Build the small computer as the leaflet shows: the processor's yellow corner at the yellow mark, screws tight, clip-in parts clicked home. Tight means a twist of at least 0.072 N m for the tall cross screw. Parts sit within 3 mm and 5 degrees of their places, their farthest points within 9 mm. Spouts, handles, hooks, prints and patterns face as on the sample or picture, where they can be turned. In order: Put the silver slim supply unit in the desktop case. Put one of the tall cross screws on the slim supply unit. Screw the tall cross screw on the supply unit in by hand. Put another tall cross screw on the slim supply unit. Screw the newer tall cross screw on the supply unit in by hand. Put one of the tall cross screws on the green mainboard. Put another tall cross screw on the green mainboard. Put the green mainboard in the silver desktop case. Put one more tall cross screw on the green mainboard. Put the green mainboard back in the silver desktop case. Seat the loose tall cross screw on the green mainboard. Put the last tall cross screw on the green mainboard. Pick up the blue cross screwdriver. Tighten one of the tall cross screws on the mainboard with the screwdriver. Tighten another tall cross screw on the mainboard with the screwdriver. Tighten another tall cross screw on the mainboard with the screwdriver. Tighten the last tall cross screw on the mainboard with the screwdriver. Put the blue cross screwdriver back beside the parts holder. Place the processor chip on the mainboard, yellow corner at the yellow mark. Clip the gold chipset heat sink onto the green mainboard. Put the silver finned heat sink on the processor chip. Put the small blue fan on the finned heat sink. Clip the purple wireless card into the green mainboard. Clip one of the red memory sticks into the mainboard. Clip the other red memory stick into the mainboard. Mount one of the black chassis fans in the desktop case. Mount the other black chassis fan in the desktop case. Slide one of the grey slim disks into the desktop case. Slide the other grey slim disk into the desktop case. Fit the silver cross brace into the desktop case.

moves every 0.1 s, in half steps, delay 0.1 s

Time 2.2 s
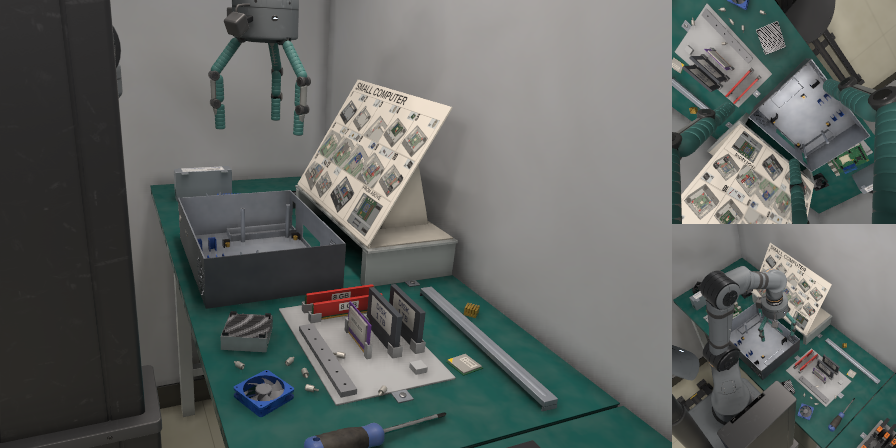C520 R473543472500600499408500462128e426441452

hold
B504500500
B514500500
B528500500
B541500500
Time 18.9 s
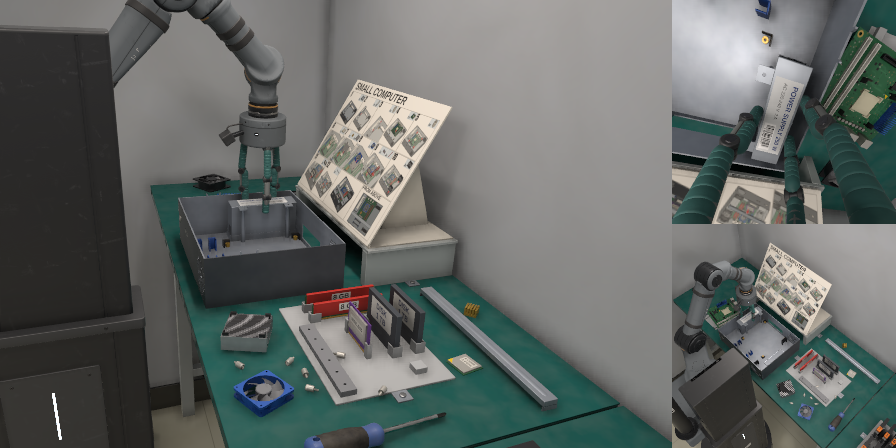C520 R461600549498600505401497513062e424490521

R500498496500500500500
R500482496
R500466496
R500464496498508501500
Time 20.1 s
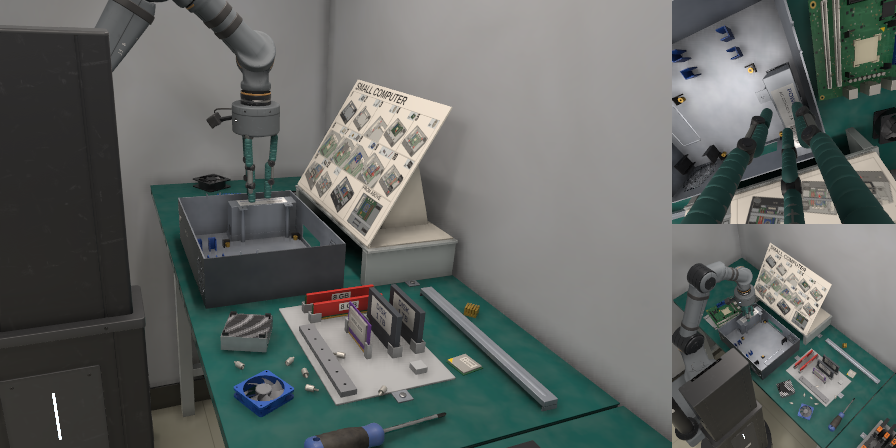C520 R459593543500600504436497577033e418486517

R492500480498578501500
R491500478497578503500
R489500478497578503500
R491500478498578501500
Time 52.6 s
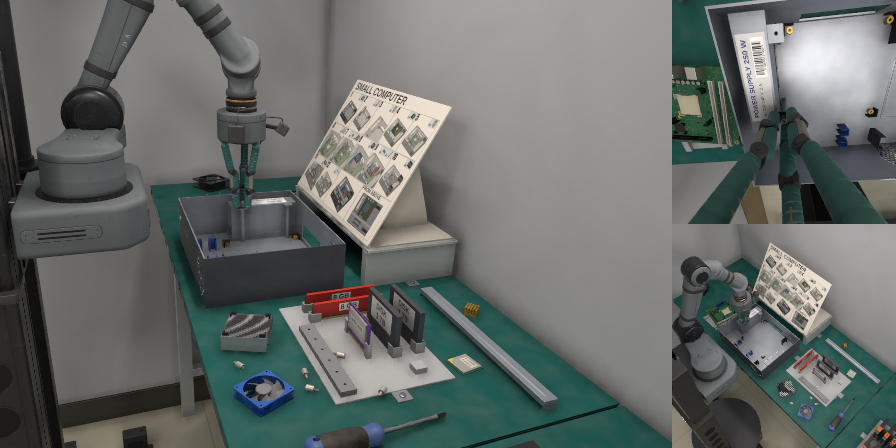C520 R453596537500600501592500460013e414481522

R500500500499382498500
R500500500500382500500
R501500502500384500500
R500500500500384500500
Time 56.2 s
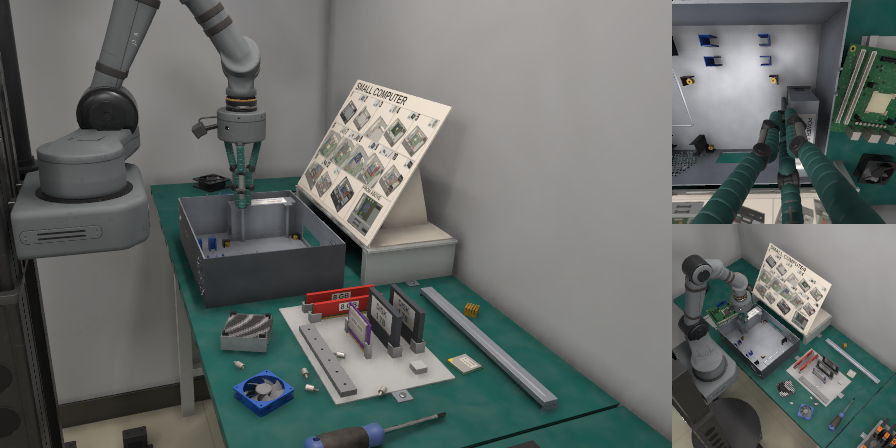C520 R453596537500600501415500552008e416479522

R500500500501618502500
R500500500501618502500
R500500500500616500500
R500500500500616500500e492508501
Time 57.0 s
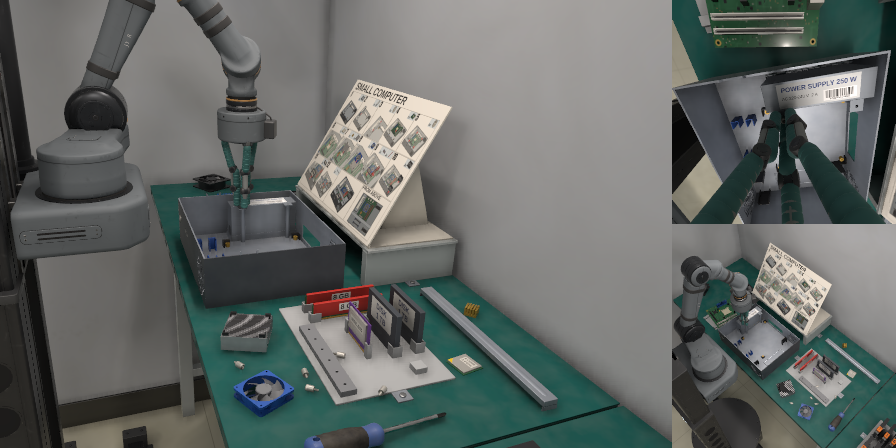C520 R453596537500600500565500576008e415481522

R500502500500616500500
R500502500501616502500
R500502500501616502500
R500502500501616502500
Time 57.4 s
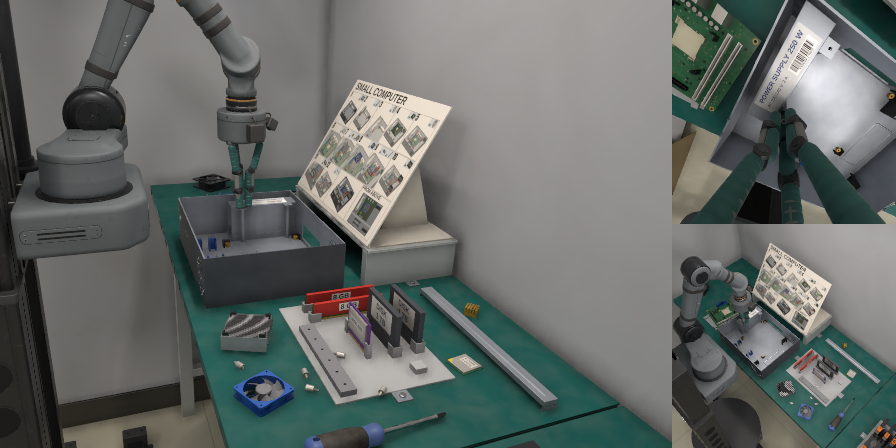C520 R453596537500600501600500500008e414481522

R500502500500616500500
R500502500500618500500
R500502500501610502500
R500502500501570502500
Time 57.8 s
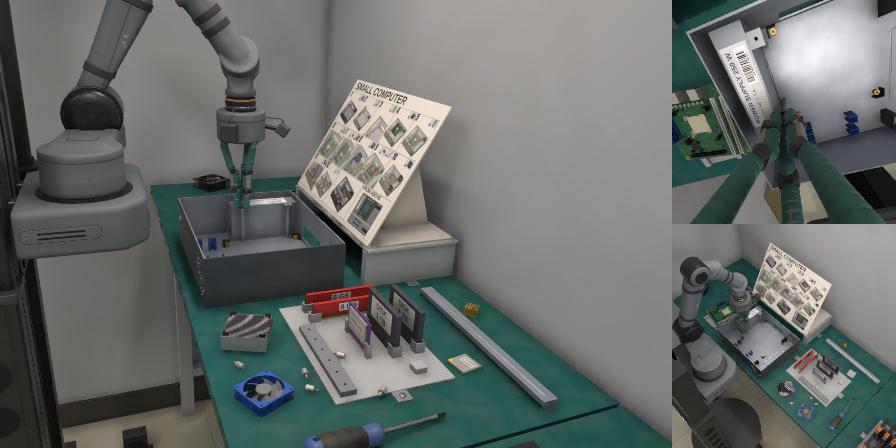C520 R453596537501600501566500425008e414481522

hold
hold
hold
R500502500500452500505e498506501
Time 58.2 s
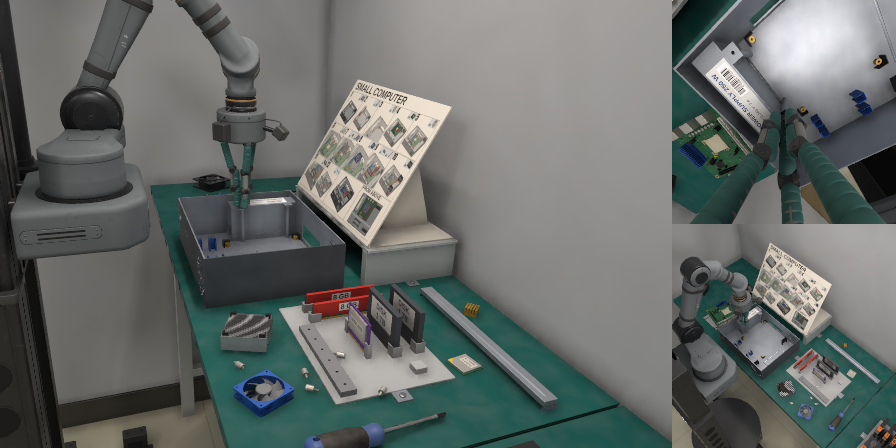C520 R453596537500600501549501413008e414481522

R500502500500404500500
R500500500499382498500
R503500501499382498500
R500500500499382498500
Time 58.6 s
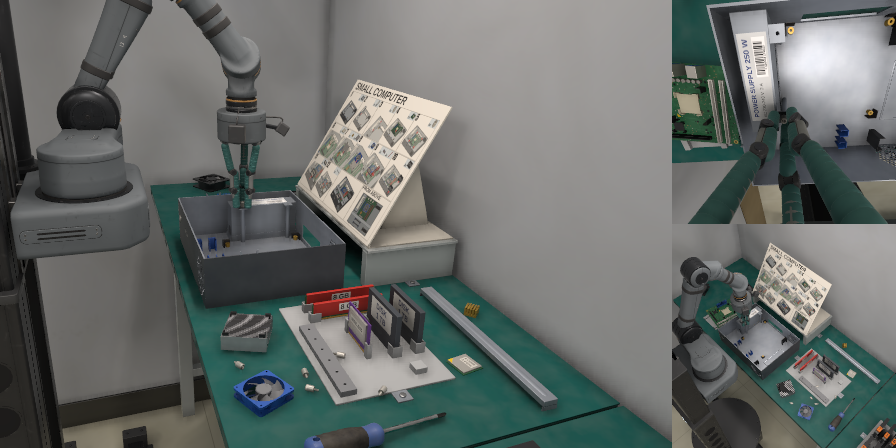C520 R453596537500600501592500461013e414481522

R500500500499382498500
R500498500499384498500
R500498500500384500500
R500500500500382500500
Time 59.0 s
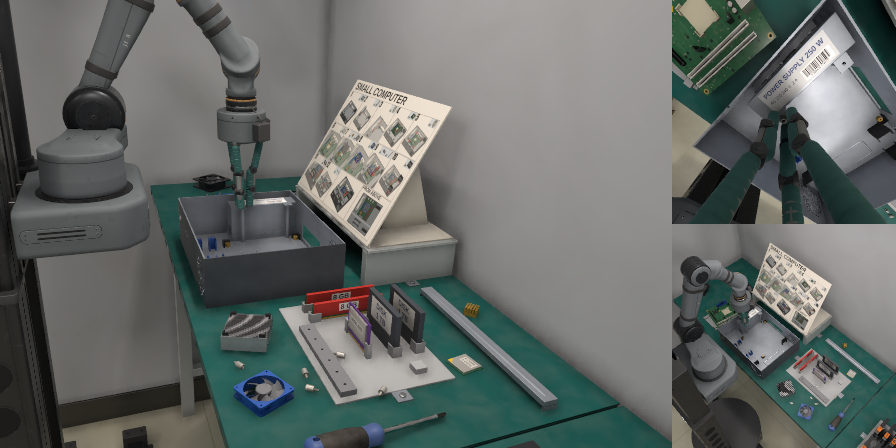C520 R453596537500600500589500545013e414481522

R500500500500382500500
R500500500500384500500e500502500
R500500500500384500500
R500500500501382497500
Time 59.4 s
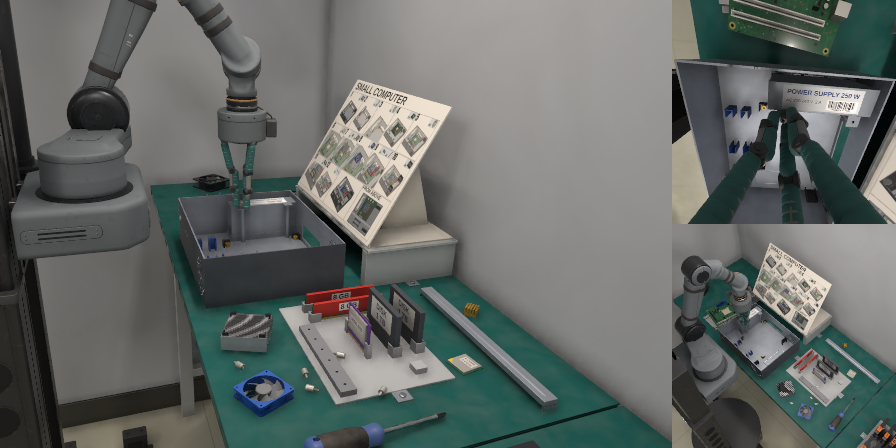C520 R453596537500600500524500597013e415480522

R502500499501382497500
R500500500500384500500
R500500500498384501500
R500500500499382498500
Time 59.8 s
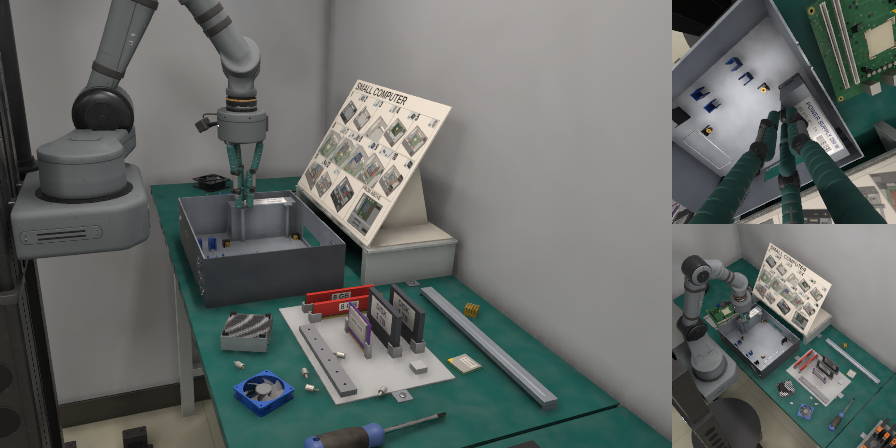C520 R453596537500600501442499581013e415480522

R500500500499382498500
R500500500500384500500
R500500500500384500500
R500500500500382500500e498500501
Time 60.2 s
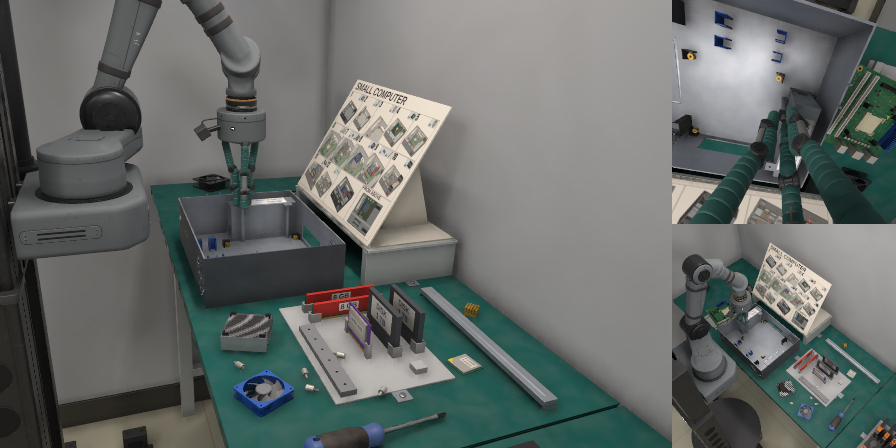C520 R453596537500600501400500508013e416479522

R498500501499384498500
R498500501499384498500
R502500499499382498500
R502500499500382500500
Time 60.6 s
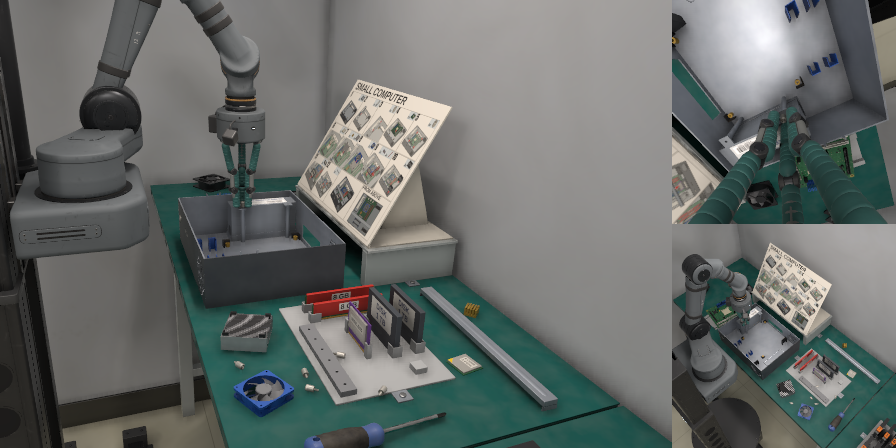C520 R453596537500600500429501430013e416479522

R500498500500392500500
R498500501500432500500
R500500500500474500500
hold
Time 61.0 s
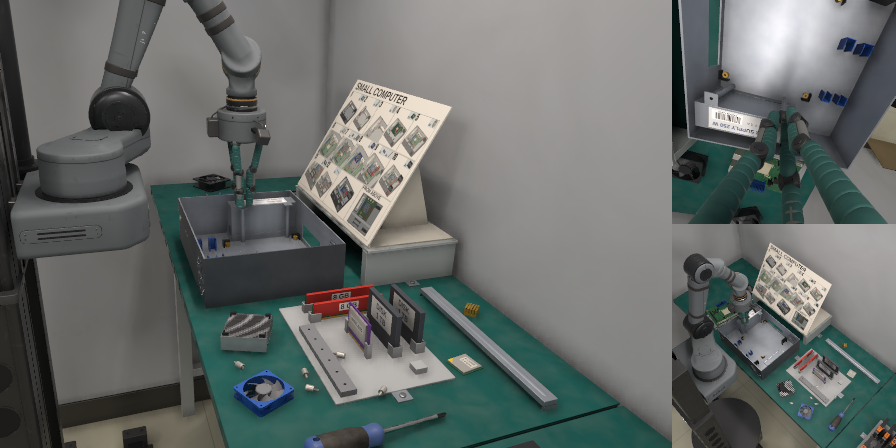C520 R453596537500600500484500401013e418478522

hold
R500500500500548500494
R500500500500596500500
R500500500500616500500
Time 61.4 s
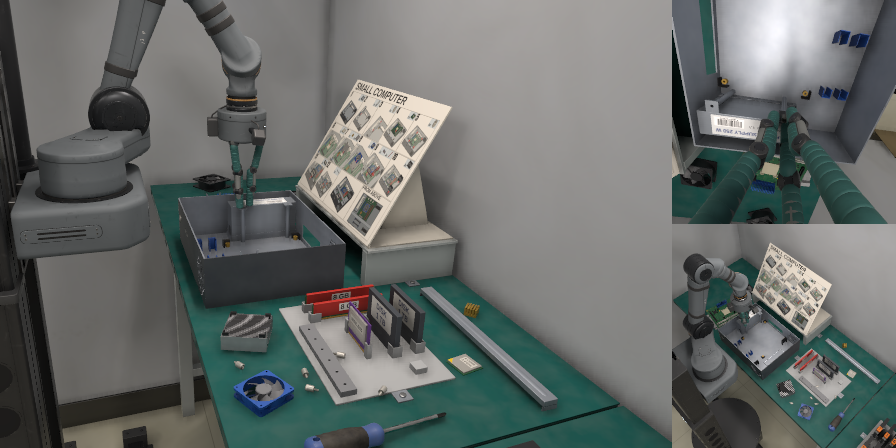C520 R453596537500600501462500407012e417478522

R500502500501618502500
R501500502501618502500
R501500502501618502497
R500502500500618500500e493508503
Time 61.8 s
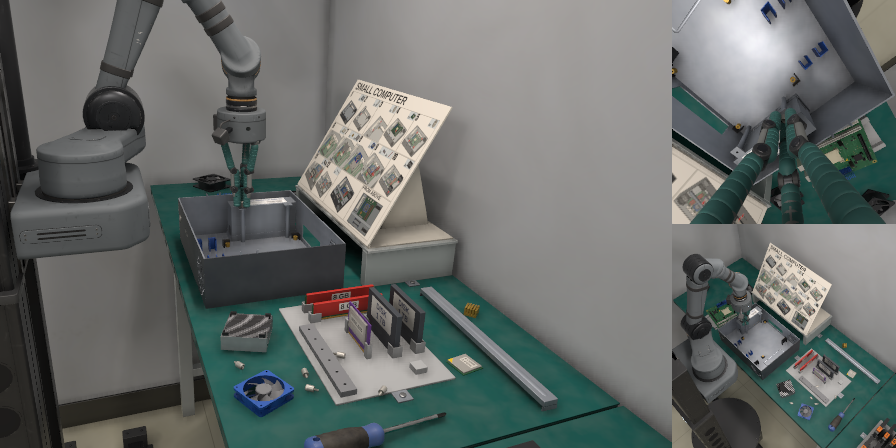C520 R453596537500600500405500469008e417478522

R500502500501618502500
R500502500501618502500
R500502500501618502500
R500502500500616500500
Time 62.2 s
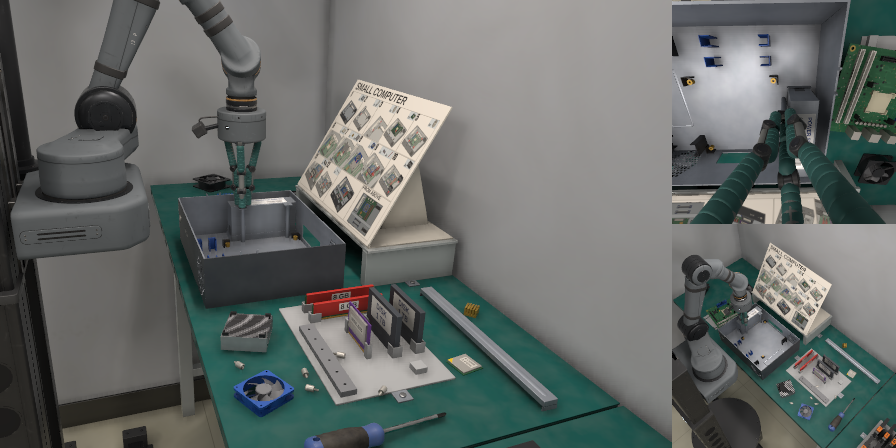C520 R453596537500600500415500553008e416479522

R500502500501616502500
R500502500501616502500
R500502500501618502500
R500502500500618500500
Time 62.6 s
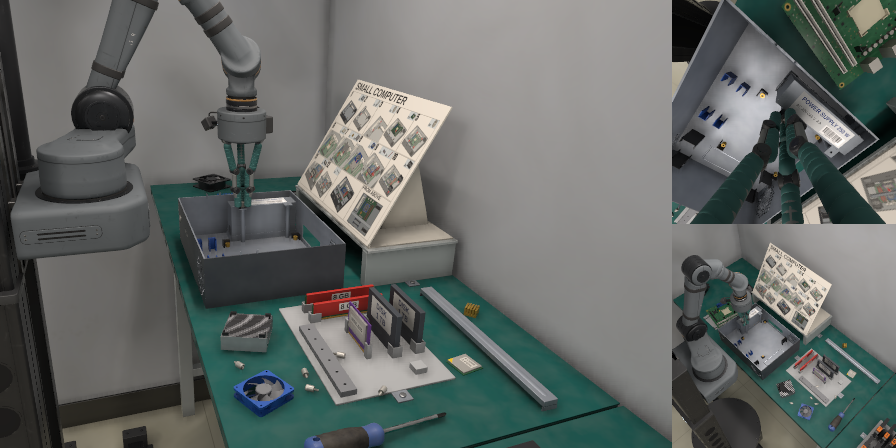C520 R453596537500600500485500599008e415480522

R500502500500618500500
R500502500501618502500
R500502500501618502500e496508500
R500502500501618502500
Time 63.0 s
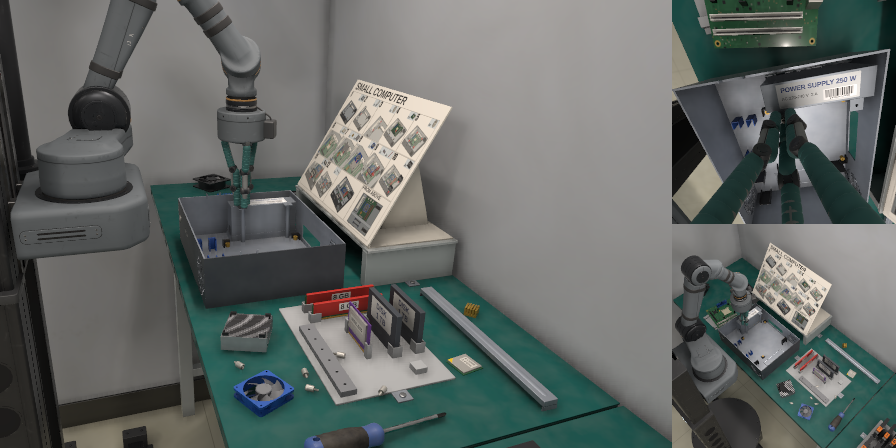C520 R453596537500600500566500575008e415480522

R500502500500616500500
R500502500500616500500
R500502500500618500500
R500502500501618502500
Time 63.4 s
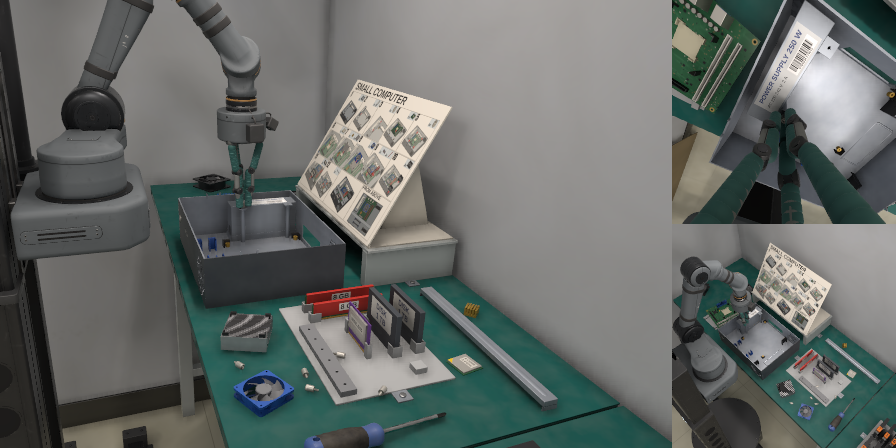C520 R453596537500600501600500499008e414481522

R500502500501618502500
R500502500501618502500
R500502500498610501500
R500502500498568501500
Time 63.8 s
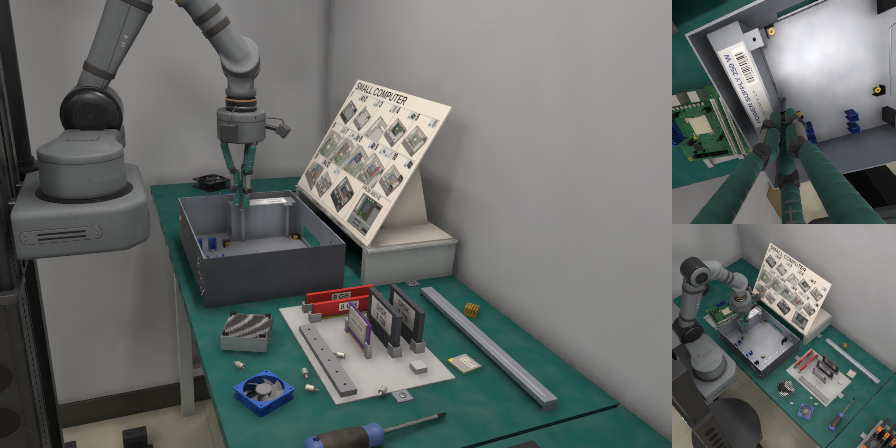C520 R453596537500600501564501423008e414481522

R500502500500526500500
hold
hold
R500502500500450500505
